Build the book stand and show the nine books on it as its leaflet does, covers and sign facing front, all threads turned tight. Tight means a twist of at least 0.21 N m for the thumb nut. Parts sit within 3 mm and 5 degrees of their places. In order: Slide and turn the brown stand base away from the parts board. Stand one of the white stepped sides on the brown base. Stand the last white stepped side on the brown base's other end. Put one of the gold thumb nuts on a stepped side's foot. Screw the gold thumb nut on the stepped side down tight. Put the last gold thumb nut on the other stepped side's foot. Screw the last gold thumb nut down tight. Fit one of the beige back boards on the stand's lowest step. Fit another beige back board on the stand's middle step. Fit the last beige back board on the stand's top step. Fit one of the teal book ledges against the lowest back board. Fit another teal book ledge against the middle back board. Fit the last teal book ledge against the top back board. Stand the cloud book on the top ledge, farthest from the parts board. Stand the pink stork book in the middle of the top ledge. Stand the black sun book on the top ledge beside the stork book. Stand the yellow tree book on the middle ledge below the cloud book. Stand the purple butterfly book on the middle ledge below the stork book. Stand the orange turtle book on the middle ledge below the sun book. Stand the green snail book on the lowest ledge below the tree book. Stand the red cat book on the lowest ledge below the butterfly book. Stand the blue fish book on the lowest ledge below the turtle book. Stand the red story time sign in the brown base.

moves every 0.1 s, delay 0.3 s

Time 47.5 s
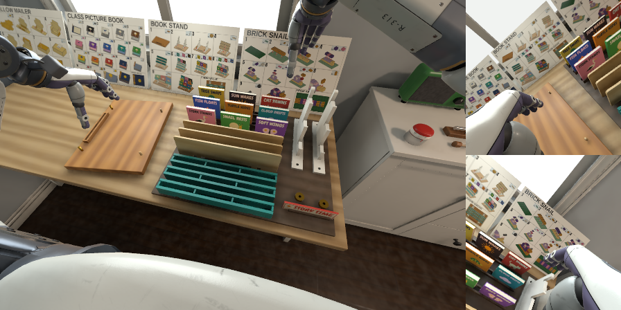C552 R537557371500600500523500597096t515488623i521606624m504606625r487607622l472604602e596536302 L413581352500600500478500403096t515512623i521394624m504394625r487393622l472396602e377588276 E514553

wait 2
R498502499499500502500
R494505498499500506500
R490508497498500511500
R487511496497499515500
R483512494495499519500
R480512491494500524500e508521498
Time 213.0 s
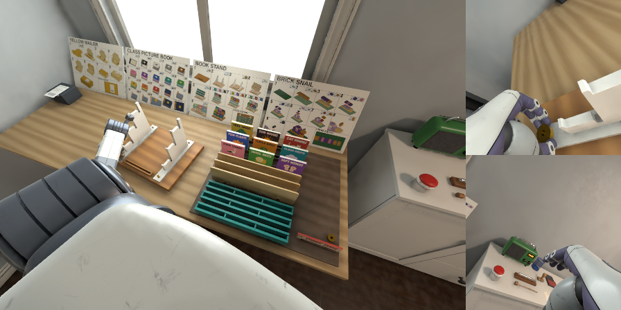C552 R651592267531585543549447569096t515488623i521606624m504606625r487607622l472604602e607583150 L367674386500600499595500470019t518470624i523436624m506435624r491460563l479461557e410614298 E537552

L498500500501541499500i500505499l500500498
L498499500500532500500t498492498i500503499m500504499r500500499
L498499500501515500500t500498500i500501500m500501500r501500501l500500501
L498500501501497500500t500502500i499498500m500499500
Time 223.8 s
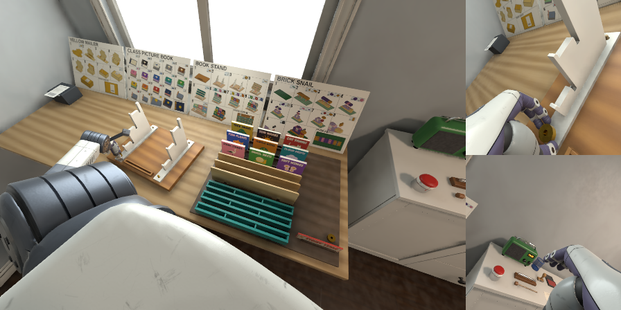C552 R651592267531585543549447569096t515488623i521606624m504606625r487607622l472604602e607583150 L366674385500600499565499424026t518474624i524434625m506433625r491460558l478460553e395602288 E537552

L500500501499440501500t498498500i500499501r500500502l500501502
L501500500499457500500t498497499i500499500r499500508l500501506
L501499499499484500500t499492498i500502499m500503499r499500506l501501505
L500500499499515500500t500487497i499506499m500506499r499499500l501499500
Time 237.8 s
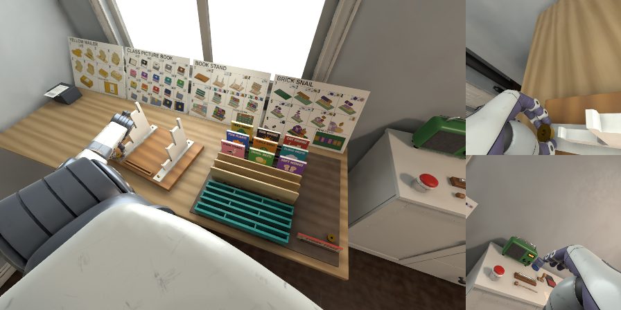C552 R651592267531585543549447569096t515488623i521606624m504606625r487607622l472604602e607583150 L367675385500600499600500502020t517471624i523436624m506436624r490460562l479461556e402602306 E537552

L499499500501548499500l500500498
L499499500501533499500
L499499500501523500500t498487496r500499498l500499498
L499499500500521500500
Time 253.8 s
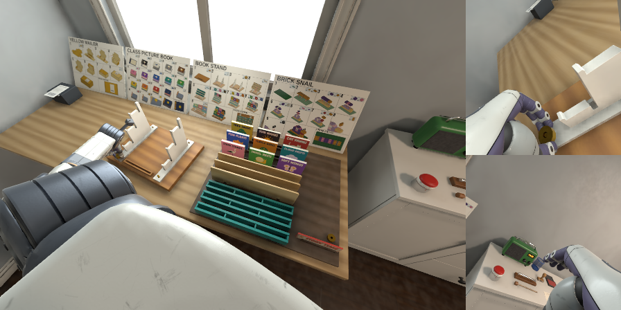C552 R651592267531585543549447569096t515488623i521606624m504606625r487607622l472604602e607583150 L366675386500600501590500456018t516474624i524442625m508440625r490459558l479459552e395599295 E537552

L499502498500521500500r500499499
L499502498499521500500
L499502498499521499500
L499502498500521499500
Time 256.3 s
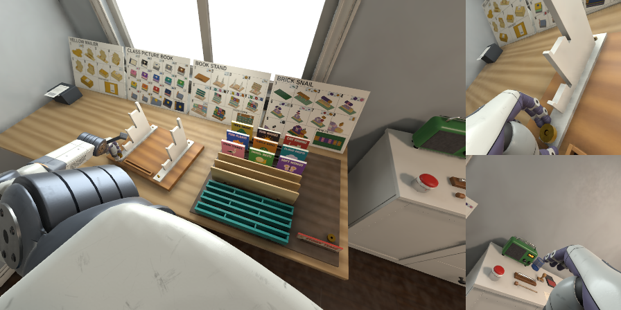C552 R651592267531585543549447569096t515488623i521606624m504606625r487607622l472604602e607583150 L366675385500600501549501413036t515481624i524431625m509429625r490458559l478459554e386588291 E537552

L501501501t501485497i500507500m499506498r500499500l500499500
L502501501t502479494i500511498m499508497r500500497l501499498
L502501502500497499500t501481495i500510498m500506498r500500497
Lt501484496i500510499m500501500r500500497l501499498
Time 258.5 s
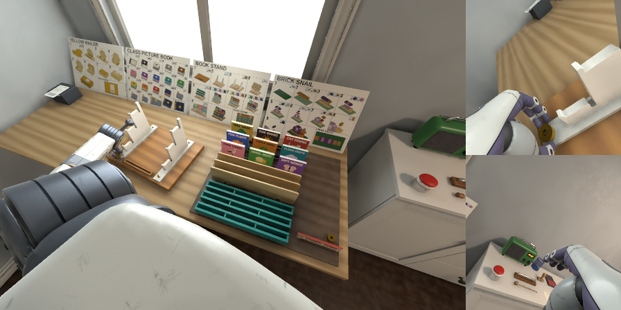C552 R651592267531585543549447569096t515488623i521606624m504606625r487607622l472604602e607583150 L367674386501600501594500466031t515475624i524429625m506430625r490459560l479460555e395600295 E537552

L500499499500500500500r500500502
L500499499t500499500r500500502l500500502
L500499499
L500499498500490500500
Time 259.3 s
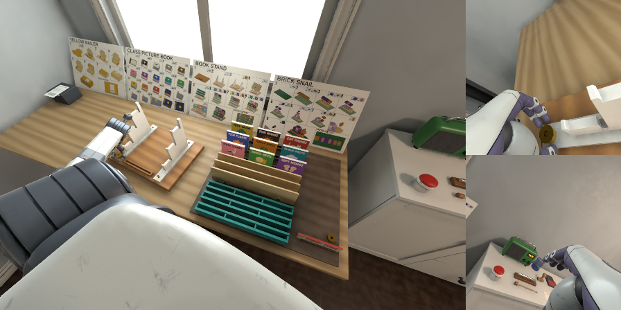C552 R651592267531585543549447569096t515488623i521606624m504606625r487607622l472604602e607583150 L367674385500600501600500494034t515478624i524429625m506429625r490459566l478461560e401603302 E537552

L500500500499487500500
L499500499
hold
hold
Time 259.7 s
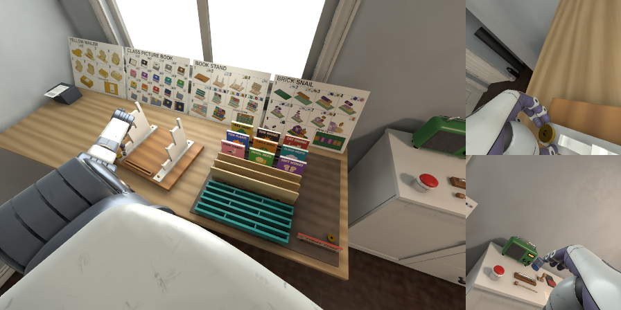C552 R651592267531585543549447569096t515488623i521606624m504606625r487607622l472604602e607583150 L367674385500600500594500535034t515478624i524429625m506429625r490459566l478461560e410603314 E537552

L501501501t500496500i500504500m500504500
L501501502500500501500
Lt500496500i500505500m500504500
Lt500496500i500505500m500504500
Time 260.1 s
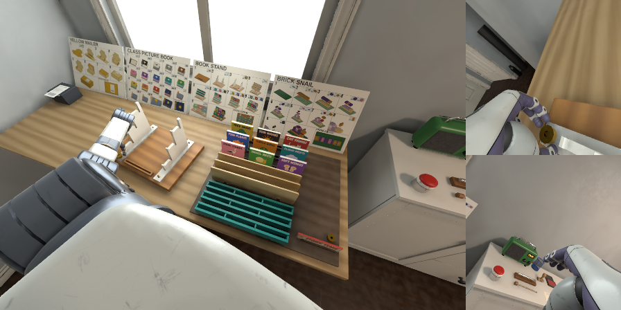C552 R651592267531585543549447569096t515488623i521606624m504606625r487607622l472604602e607583150 L367674385500600500593500536033t515477624i524429625m506429625r490459566l478461560e411603316 E537552

Lt500496500i500505500m500504500
L500500500500501500500t500501500i500505500m500504500
L500500500500507500500t500495499i500502499m500502499
L500500500500514500500t501481494i499508497m500507496r500500498l501500498
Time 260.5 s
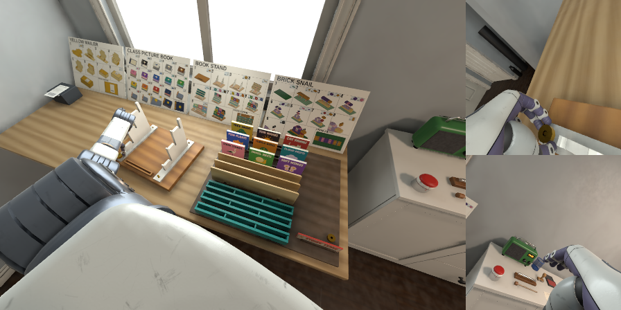C552 R651592267531585543549447569096t515488623i521606624m504606625r487607622l472604602e607583150 L367674385499600500593501536023t515473624i524436625m506435625r490459566l478461560e411603317 E537552

L500500500500518500500t503469489i498513495m500512494r500500497
L500500500500518500500t503467487i497515495m499515494r500500497l501500497
L500499499500518500500i497516495m499515494r500500497
L499500499500518500500i498516494r500500497l501500497
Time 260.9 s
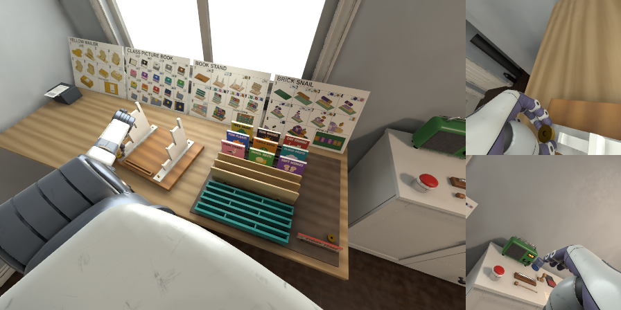C552 R651592267531585543549447569096t515488623i521606624m504606625r487607622l472604602e607583150 L367674385499600500597501524019t516471624i524437625m506436624r490459565l479461559e409604313 E537552

L499500499500518500500t501469487r500500497
L499500500500518500500r500500497l500500498e485494484
L499500500500519500500r500499497l500500498
L499500500500519500500
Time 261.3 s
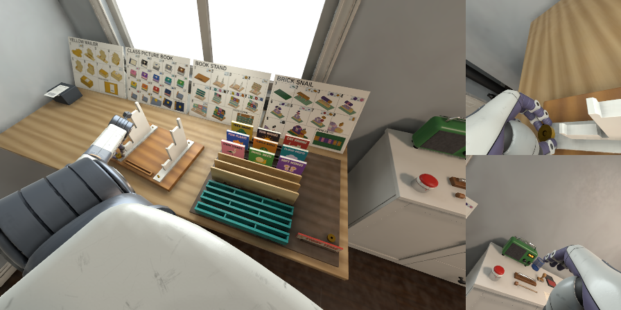C552 R651592267531585543549447569096t515488623i521606624m504606625r487607622l472604602e607583150 L367674385499600500600501499018t517470624i524438625m505437625r490459561l479461555e404604306 E537552

L499500500500518500500t500468486r500499498l500499498
L499500500500518500500
L499500500500519500500
L499500500500519500500r499499499l500499499
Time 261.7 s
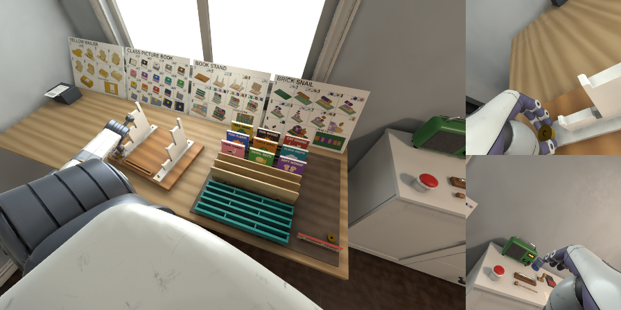C552 R651592267531585543549447569096t515488623i521606624m504606625r487607622l472604602e607583150 L367674385499600500597501474017t517470624i525438625m505437625r490459558l479461553e398602300 E537552

L499500500501519500500
L499500500501517500500
L499500500500511500500
L499500501500505500500t497469486r500499499l500499500
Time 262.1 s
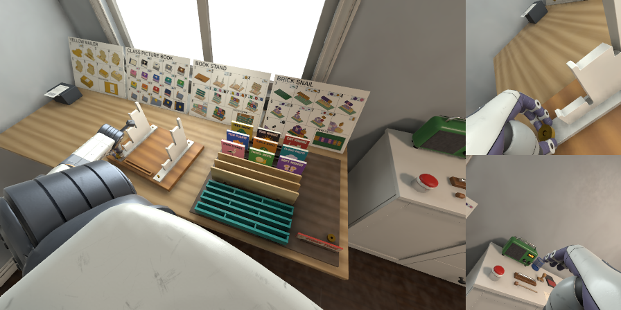C552 R651592267531585543549447569096t515488623i521606624m504606625r487607622l472604602e607583150 L367674385499600500587500451017t518470624i525438625m505437625r490458557l478459551e394599295 E537552

hold
Lt495469486
hold
L499499500500499500500t497484495i498508498m501507498
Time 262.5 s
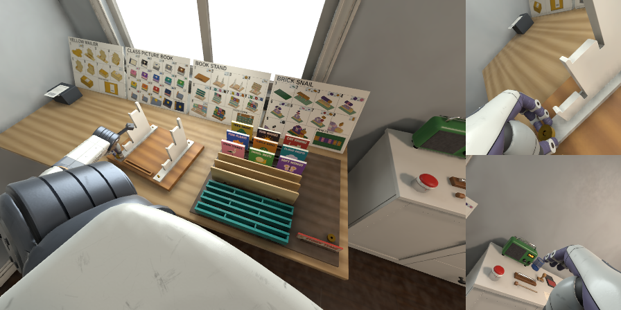C552 R651592267531585543549447569096t515488623i521606624m504606625r487607622l472604602e607583150 L367674385500600500580501440017t520470624i525438625m505438624r490457556l478458551e392597292 E537552

L499499500500496500500t501500500i500499500m500501500
L499500500500493500500t500502500i500498500m500498500
L499500500500492500500t500503500i500496500m499496500
L500500501500494500500t498505500i500493500m500492500r500501502l500501501
Lt496505500i499494500m501494500r500504504l501502504
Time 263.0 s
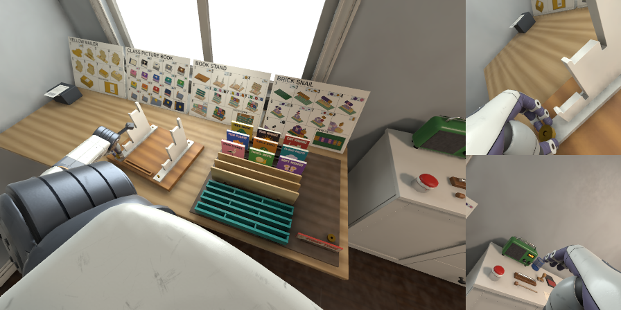C552 R651592267531585543549447569096t515488623i521606624m504606625r487607622l472604602e607583150 L367674385500600500582501443020t520472624i525437625m505437625r490457556l478458551e392598292 E537552

Lr500501505l500501503
Lt497501500r500501503l501501505
Lr500499504l500500503
Lt499499500r500499504
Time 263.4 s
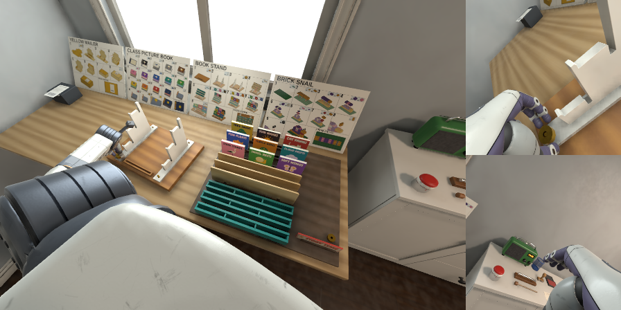C552 R651592267531585543549447569096t515488623i521606624m504606625r487607622l472604602e607583150 L367674386500600500586501448033t517477624i524430625m506430625r490460559l478460554e394599293 E537552

Lr500499503l500500502
Lr500500502
L501500499
L502500498500498500500r500501501
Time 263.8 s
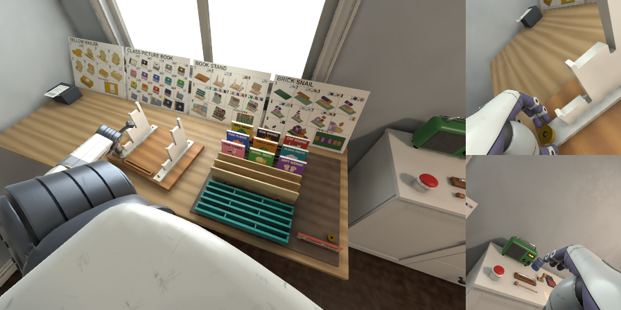C552 R651592267531585543549447569096t515488623i521606624m504606625r487607622l472604602e607583150 L367674386500600500586501448033t515478624i524429625m506430625r490459564l478460557e394599293 E537552

L501501498500484500500l501501501e507504508
L501501499500470500500r500501501
L500500501500461500500
L501500500500462500500
L500500500500475500500
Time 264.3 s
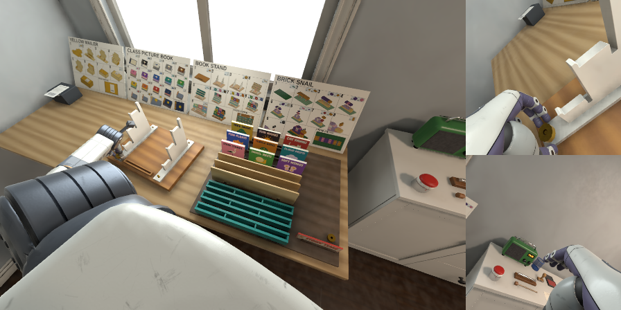C552 R651592267531585543549447569096t515488623i521606624m504606625r487607622l472604602e607583150 L367674385500600500589500455033t515477624i524429625m506430625r490459566l478460559e395600294 E537552

L500500499
hold
hold
hold
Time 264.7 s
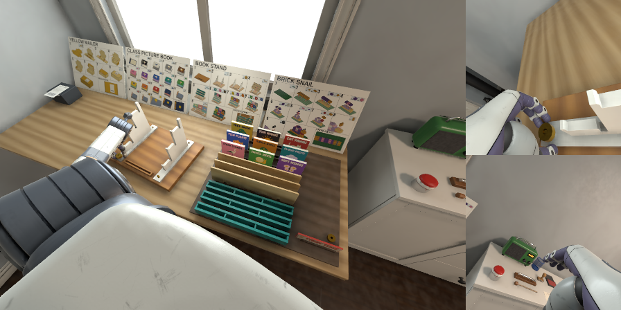C552 R651593267531585543549447569096t515488623i521606624m504606625r487607622l472604602e607583150 L367674385500600501600500500033t515477624i524429625m506430625r490460566l479461560e403604304 E537552

L500500501499500500500t500495500i500505500m500504500
L500500502
Lt500495500i500505500m500504500
Lt500496500m500504500
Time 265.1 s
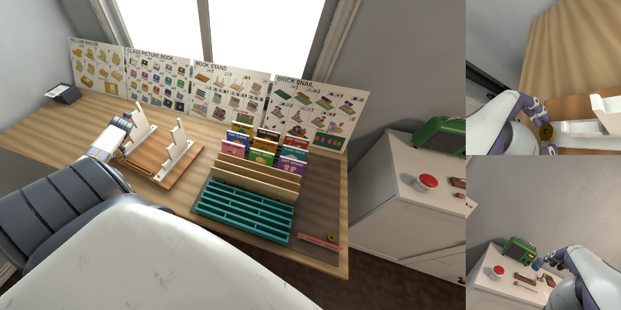C552 R651592267531585543549447569096t515488623i521606624m504606625r487607622l472604602e607583150 L367674385500600501600500502033t515477624i524429625m506430625r490460566l479461560e403604305 E537552

Lt500496500i500499500m500504500
L500500500500501500500t500499500i499501500m501500500
L500500500500508500500t501488496i499508498m500505498r500500498l500500499
L500500500500515500500t502478492i498512496m500510495r500500497l501500497
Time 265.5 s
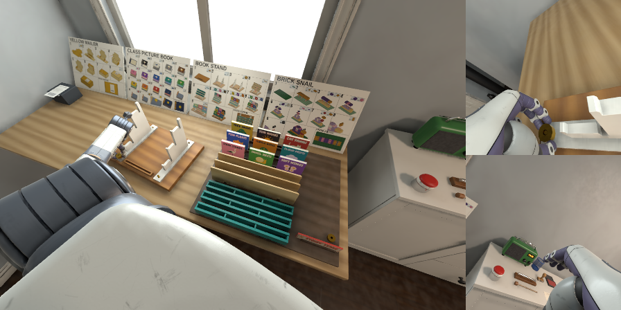C552 R651592267531585543549447569096t515488623i521606624m504606625r487607622l472604602e607583150 L367674385500600500600500502023t515472625i524434626m506435625r490460566l479461560e404604306 E537552

L500500500500520500500t501481493i499510497m499510496r500500497
L500499500500521500500t501479493i498511497m500510496r500500497l501499497
L500499501500521500500t500476491i498513496m500511496r500500497
L500499501500521500500t499473489i498515495m500512495r500500497l500500498e486490486
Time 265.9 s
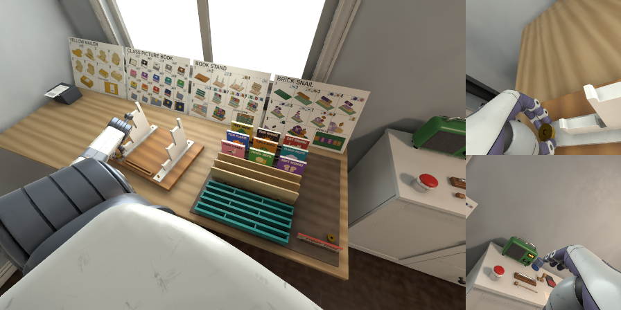C552 R651592267531585543549447569096t515488623i521606624m504606625r487607622l472604602e607583150 L367675385500600500599500488019t517469624i524435625m506436624r490460564l479461557e402603303 E537552

L500499501500521500500t498470487i498516495m500513494r500500497l500500498
L500499501500521500500t497470487l500500498
L500499501500521499500t496471487r500499497l500499498
L500499501500521499500t494471487l500499498
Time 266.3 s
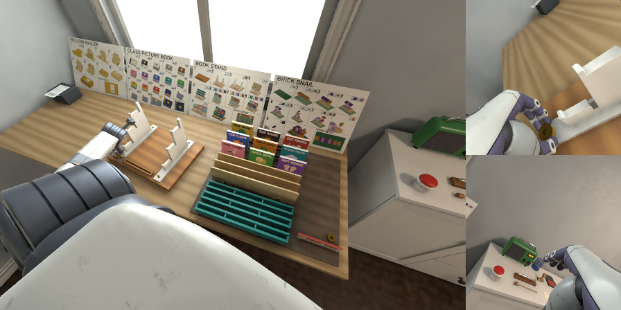C552 R651592267531585543549447569096t515488623i521606624m504606625r487607622l472604602e607583150 L367675385499600499592500461017t520469624i524436625m505437624r490460560l479460555e397601297 E537552

L501499501501521500500
L501499501501521500500r500499499l500499499
L500499500500521500500t492471488l500499499
L500499500500520500500
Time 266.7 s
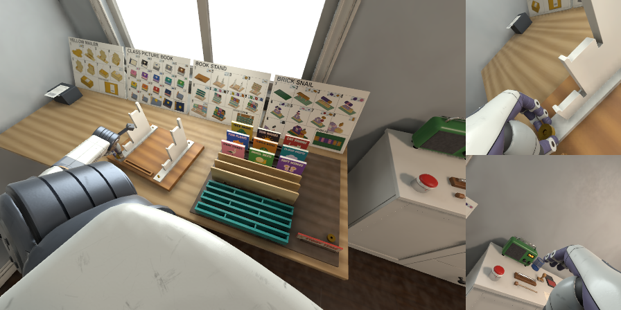C552 R651593267531585543549447569096t515488623i521606624m504606625r487607622l472604602e607583150 L367675385500600499577500436016t522468624i524436625m505437624r490459557l478459552e392597292 E537552

L500499500500513500500t490472488r499499499
hold
Lt489472487i498512495m501513494r500498499
L499500499500501500500
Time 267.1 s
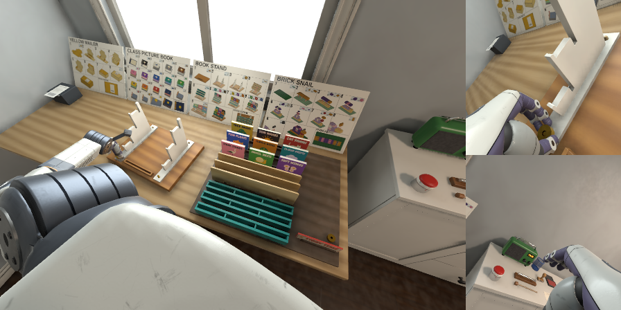C552 R651593267531585543549447569096t515488623i521606624m504606625r487607622l472604602e607583150 L367675385499600500558500418015t522467624i524438625m505437624r490458557l478458551e389593290 E537552

Lt488472487i498511496r500499500
hold
L499499499500499500500t495486495i499506498m500507497
L499499499500497500500t501500500i500501500m500501500
L499500500500494500500t500502500i500498500m500498500e501502502
L500500499500493500500t499504500i500496500m500496500
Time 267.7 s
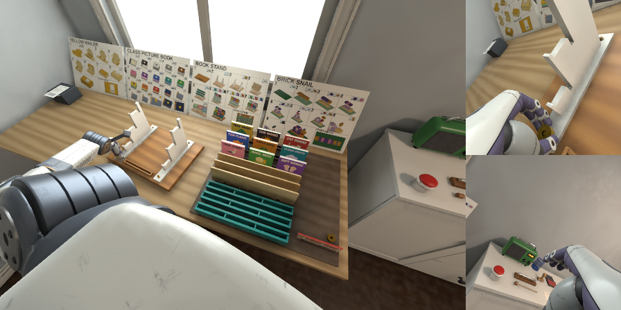C552 R651593267531585543549447569096t515488623i521606624m504606625r487607622l472604602e607583150 L367675385499600500556500417015t522467624i524438625m505437624r490457556l478458551e388592290 E537552

L500500499499494500500t496507500i500493500m500492500r500501502l500501501
Lt493508500i499492500m501493501r500504504l501503503
Lt494505501i499496501m501497501r500501503l500501504
Lt496502500r500501506l500501503
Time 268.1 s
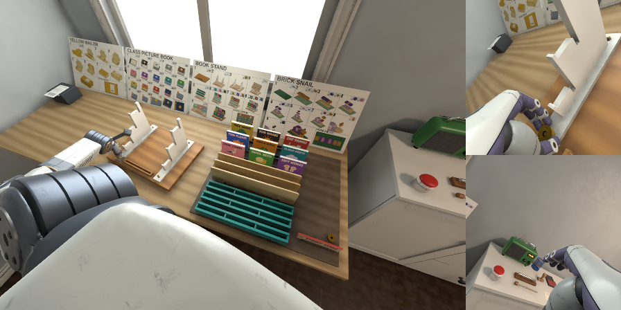C552 R651592267531585543549447569096t515488623i521606624m504606625r487607622l472604602e607583150 L367674385499600500562500421021t523471624i524436625m505434624r490457556l478458551e389593290 E537552

Lt498500500l500499504
Lr500501505l501501504
Lr500500502l501501504
Lr500500502
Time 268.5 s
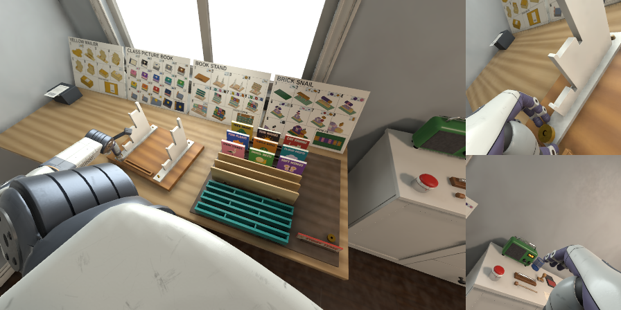C552 R651592267531585543549447569096t515488623i521606624m504606625r487607622l472604602e607583150 L367674385499600499564500423034t516478624i523429626m506429625r490459561l478460555e389593290 E537552

hold
L501500500500497500500
L501500500500480500500
L501500500500462500500
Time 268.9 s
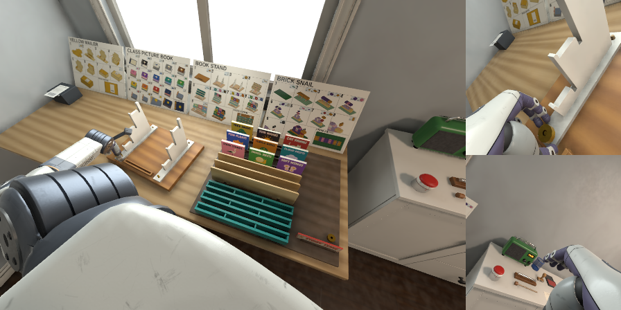C552 R651592267531585543549447569096t515488623i521606624m504606625r487607622l472604602e607583150 L367674385499600499564500423034t516477624i523429626m506429625r490460566l479461559e389593290 E537552

L501500500501450500500e526524524
L500500500500448501500
L500500501500448501500
L500500501499451501500
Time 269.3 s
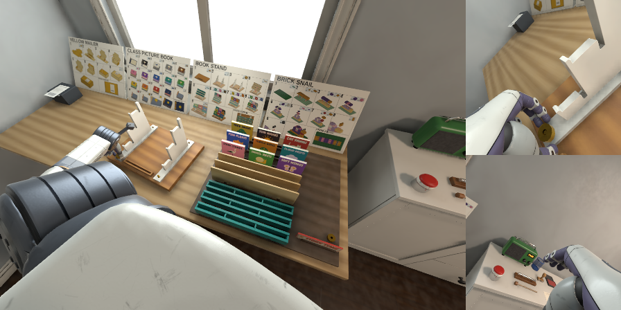C552 R651592267531585543549447569096t515488623i521606624m504606625r487607622l472604602e607583150 L367674385500600499586499448034t515477624i523429626m506429625r490460566l479461560e393598292 E537552

L501500500499468500500
L501499499499486500500
hold
hold
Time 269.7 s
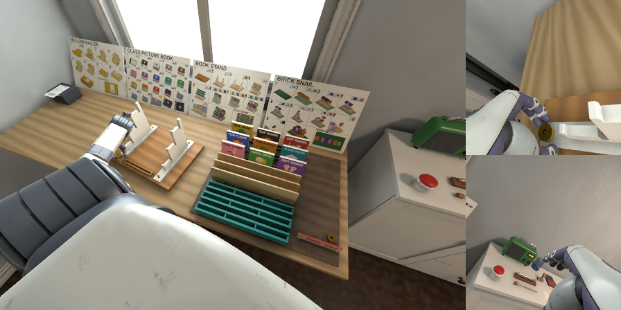C552 R651592267531585543549447569096t515488623i521606624m504606625r487607622l472604602e607583150 L367675385500600500599500514034t515477624i523429626m506429625r490460566l479461560e405604307 E537552

hold
L499501501501500501500t500496500i500507499m500505500
hold
Lt500496500i500506500m500505500
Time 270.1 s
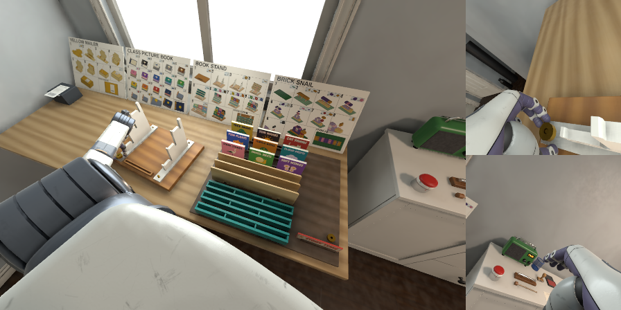C552 R651592267531585543549447569096t515488623i521606624m504606625r487607622l472604602e607583150 L368674385500600499598500519034t515477624i523429626m506429625r490460566l479461560e408604311 E537552

Lt499496500i500499500m500505500
Lt499496500i500499500m500505500
L500500500500501500500t499500500i500502500m500501500
L500500500500507500500t501488497i499508498m500506497r500500499l500500499
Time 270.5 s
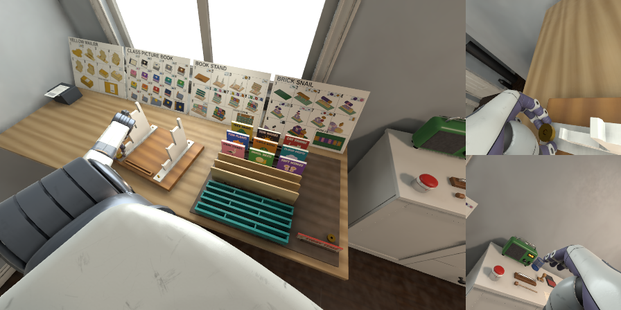C552 R651592267531585543549447569096t515488623i521606624m504606625r487607622l472604602e607583150 L367675385499600500598501519024t516473624i524435626m506434625r490460566l479461560e407604310 E537552

L500500500500514500500t502478493i499513497m500511495r500500497l501500497
L500500500500518500500t502477492i498512496m500511495
L500499501500519500500t502476491i498513496m499511495r500500497l501499497
L500499501500519500500t501473490i498515495m499512495r500500497l501500497
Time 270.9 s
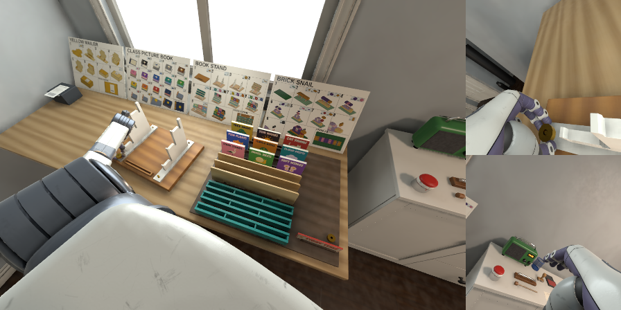C552 R651593267531585543549447569096t515488623i521606624m504606625r487607622l472604602e607583150 L367675385499600500599501513021t515471624i524436625m506436625r490460565l479461559e407604309 E537552

L500499501500519500500t501471488i498517494m500513494r500500497l500500498
L500499502500519499500t500470487r500500497l500500498e485492485
L501499502501520499500m500511495r500500497l500500498
L501499503501520500500i498518493l500499498
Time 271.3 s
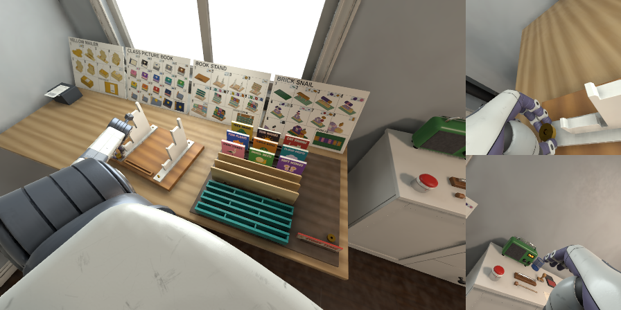C552 R651592267531585543549447569096t515488623i521606624m504606625r487607622l472604602e607583150 L367675385499600500599501488018t518470624i523436626m505439624r490460561l479461555e402604303 E537552

L501499503501520500500
L501499504500520500500t495471488i498520493m500509496r500499498l500499499
L501499504500519500500
L501499503501512500500t492472488m501508496l500499499
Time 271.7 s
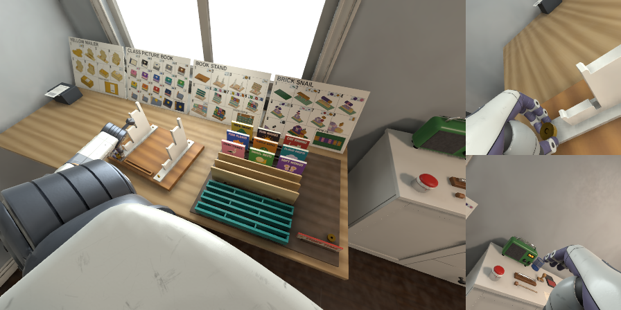C552 R651592267531585543549447569096t515488623i521606624m504606625r487607622l472604602e607583150 L367675385499600500593501463017t521469624i523434626m505441624r490460558l479460553e397601297 E537552

Lr499499499
L502499504
Lt489472487r500498499
hold
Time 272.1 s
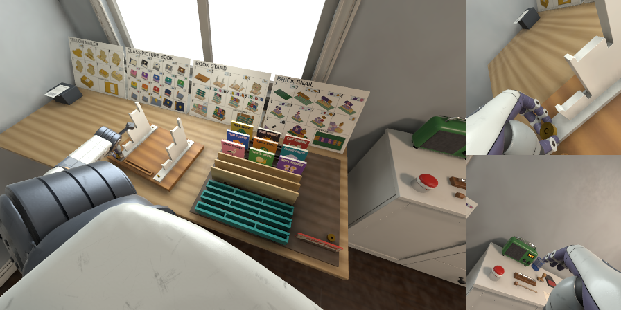C552 R651592267531585543549447569096t515488623i521606624m504606625r487607622l472604602e607583150 L367675385499600500584501445015t523468623i524435626m505442624r490459557l478459551e393599293 E537552

L500500501500500500500
Lt488472488m501507497l500499500
hold
hold
L500500500500500500500t488472487r499500500
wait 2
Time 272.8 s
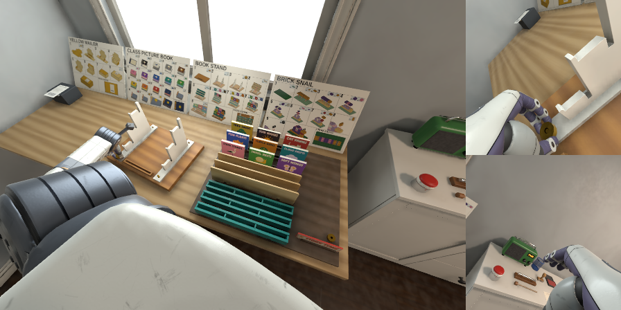C552 R651592267531585543549447569096t515488623i521606624m504606625r487607622l472604602e607583150 L366675384499600500584501446016t521469623i524434626m505441624r490457556l478458551e393599292 E537552

hold
L501500503500499500500t492480492i498514495m500505497
L502499504500497499500t497494498i499504499m500501499
L502499504500495499500t500501500i500499500m500499500
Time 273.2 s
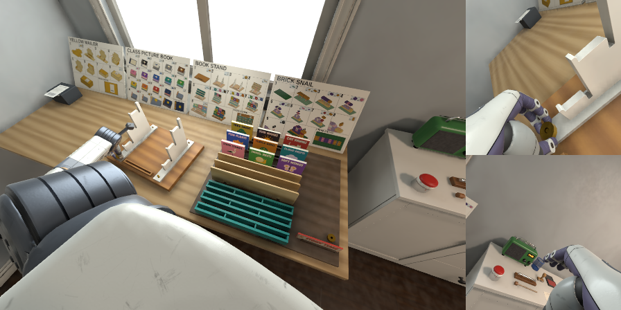C552 R651592267531585543549447569096t515488623i521606624m504606625r487607622l472604602e607583150 L367675384499600500585501447016t519469623i524434626m506441624r490457556l478458551e393599292 E537552

L501499504500495499500t500503500i500497500m500497500
L502499503500497500500t500505500i500495500m500493500
Lt497506500i500494500m501489501r500501502l500500503
Li499498500m502490501r500502506l501502505
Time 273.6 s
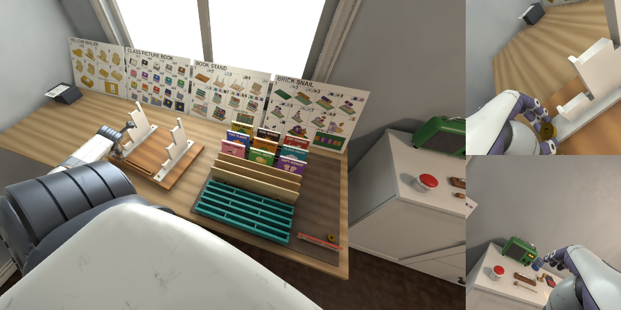C552 R651592267531585543549447569096t515488623i521606624m504606625r487607622l472604602e607583150 L367675385499600500588500452020t520471624i524433626m505440624r490457556l478458551e394599293 E537552

Lt497502501r500501504l501503506
Lm500499501r501503504l501502504
L499500500t499500500m500501500r501502503
Lt499500500m500502500r500501503l500500502
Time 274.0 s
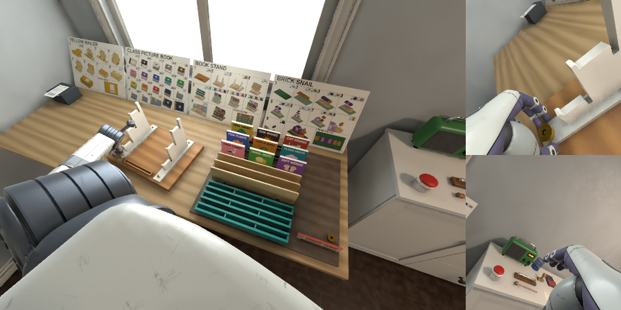C552 R651592267531585543549447569096t515488623i521606624m504606625r487607622l472604602e607583150 L367674385499600500588500453034t517477624i524428626m506428625r490459560l478459555e395600294 E537552

L500500500500491500500
L500500500500476500500r500500502
L501500500501463500500r500499502
L500501501500459500500
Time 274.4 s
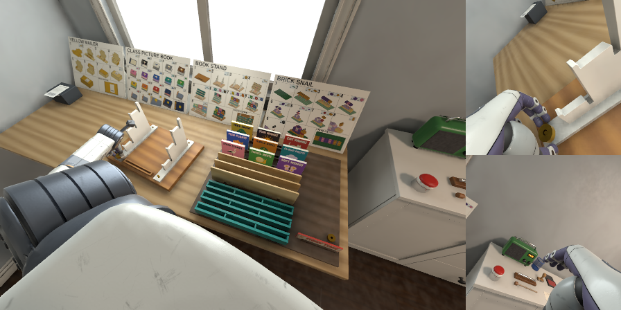C552 R651592267531585543549447569096t515488623i521606624m504606625r487607622l472604602e607583150 L367674385499600500588500453034t516477624i523429626m506429625r490461564l478461559e395600294 E537552

L500501500500458500500
L500500500500458500500
L501500499499467500500
L501500500499482500500
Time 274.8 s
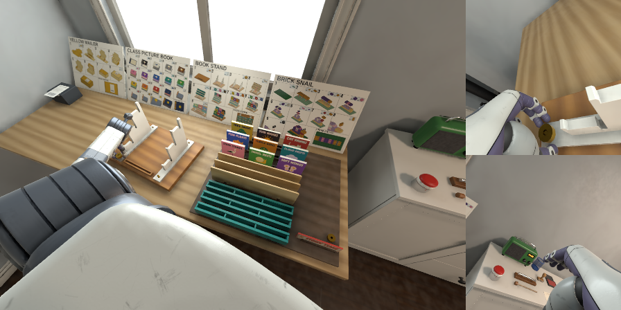C552 R651592267531585543549447569096t515488623i521606624m504606625r487607622l472604602e607583150 L367674385500600500600500500034t515477624i523429626m506429625r490460566l478461559e402604303 E537552

hold
hold
hold
L500499500500501500500t500495500i500506500m500505500
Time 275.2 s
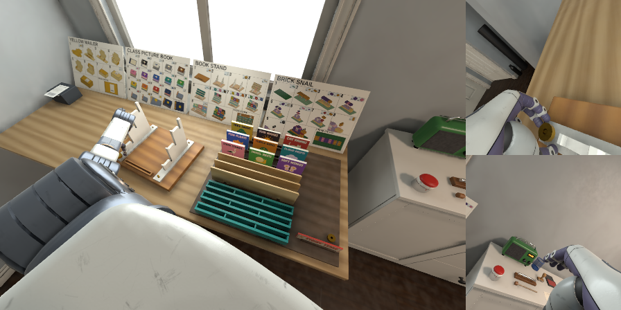C552 R651592267531585543549447569096t515488623i521606624m504606625r487607622l472604602e607583150 L367674385500600500593500537034t515477624i523429626m506429625r490460566l478461559e412604316 E537552

L500499500
L499499499500501500500t500495500i500506500m500505500
L499500499t500496500i500502500m500505500
Lt500496500m500505500
